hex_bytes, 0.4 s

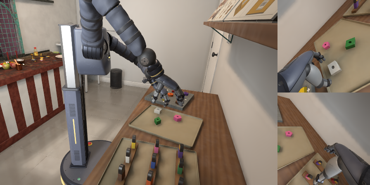R 143 335 715, 0 100 0, 100 0 6, 96, tips 15 -12 123, 21 106 124, 4 106 125, -13 107 122, -28 104 102. L 175 533 1099, 0 100 0, -87 0 50, 65, tips 15 -7 124, 24 -87 125, 6 -87 125, -10 -40 66, -21 -39 59. Base. Camera 597, 2 39 92, 100 -5 0

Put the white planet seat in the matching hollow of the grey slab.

8008008008008008000008008008008008008008008008008008008008008008008FA7F483880080080052F800800800800800800800800800800800800800800800800800800
